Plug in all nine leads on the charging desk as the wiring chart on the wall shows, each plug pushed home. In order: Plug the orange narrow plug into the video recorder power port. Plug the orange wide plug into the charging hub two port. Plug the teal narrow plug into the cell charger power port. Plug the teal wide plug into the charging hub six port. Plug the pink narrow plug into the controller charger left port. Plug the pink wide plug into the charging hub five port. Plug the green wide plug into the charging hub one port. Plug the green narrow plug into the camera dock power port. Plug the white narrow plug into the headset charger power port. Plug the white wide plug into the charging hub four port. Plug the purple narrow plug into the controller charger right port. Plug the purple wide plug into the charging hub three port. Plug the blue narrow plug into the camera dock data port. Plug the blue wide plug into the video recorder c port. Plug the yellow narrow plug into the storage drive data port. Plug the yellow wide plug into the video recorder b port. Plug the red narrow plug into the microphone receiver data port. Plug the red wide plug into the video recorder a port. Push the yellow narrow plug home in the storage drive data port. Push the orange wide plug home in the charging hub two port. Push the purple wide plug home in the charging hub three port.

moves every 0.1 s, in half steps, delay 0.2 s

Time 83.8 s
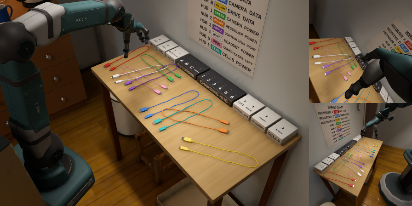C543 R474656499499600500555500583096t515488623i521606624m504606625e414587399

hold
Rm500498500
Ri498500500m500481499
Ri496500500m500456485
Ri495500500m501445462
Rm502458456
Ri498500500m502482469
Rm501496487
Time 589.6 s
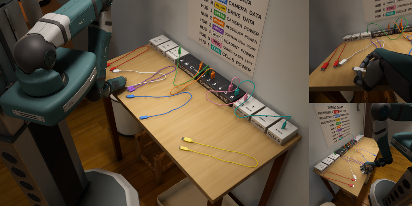C543 R443722528475562575595499532002t518535606i518559607m506544563e445611510

R499490501499500501500m501500500
R502478511495496494500i503485491
R507468523491490487500t501512494i502488494m500501499
R512462532486486481500t500508496i501492496m500501498
R516458534482482476500t501507497i501493497m500501499
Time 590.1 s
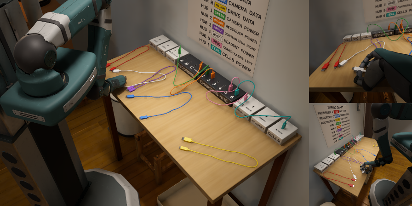C543 R443719530475565572594498534001t518536606i519559607m507545563e444605510

R520460522482482473500
R524464508480484472500
R531470502479484473500
R537478496476484473500
R540484491476486473500
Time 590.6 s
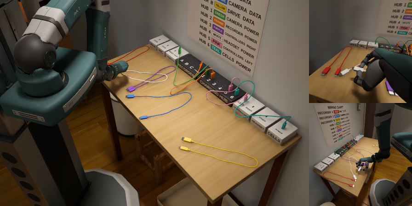C543 R449710535483580557585484549002t518536606i519559608m507546562e444586504

R543486486476486473500
R545488484476486473500
R546490486477486475500
R547490487476484476500
R546490489476484476500
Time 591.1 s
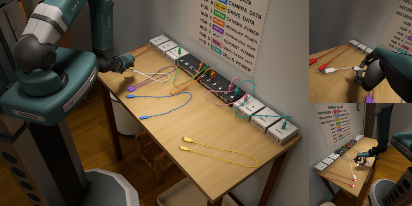C543 R461706531498593536572476565002t518536606i519559608m507546562e448577497

R547490493476482476500i501493496
R551490497474482477500
R554492500474480477500t501508496i501492496
R555492502476480479500t500509495i501491495
R554492503474480480500t501511494i502489494
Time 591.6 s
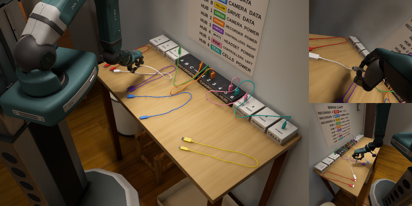C543 R474704529515598516555478581002t518535606i519559608m507546562e451570491

R554490503476480482500t501513493i502488493
R554490503476478482500t501511494i502489494
R554492503476478482500t501513493i501488493
R552492504476476482500t501514492i502486492
R548492503477478483500t502516491i503485491
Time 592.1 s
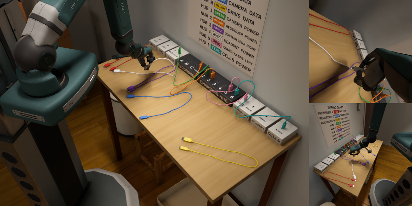C543 R489702530531595498535490593002t518536606i519559608m507546562e453568487

R531494502486486491500t501514492i502486492
R513496499t502516490i500485490
R501498499t502514491i501486491
R499500499500500500500t502510494i500490494
Rt501507497i499493496
